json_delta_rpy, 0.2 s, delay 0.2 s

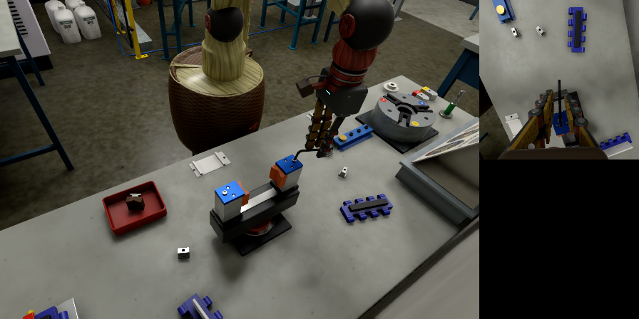R 550 -260 233, 0 0 -100, 84 -55 -1, 21. Camera 684 -769 692, -39 56 -73, 78 63 7

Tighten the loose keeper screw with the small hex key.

{"arm": {"position": {"x": 0.3, "y": -0.1, "z": -0.2}, "rotation": {"roll": -0.1, "pitch": -0.2, "yaw": -0.2}, "grip": 0.00}}
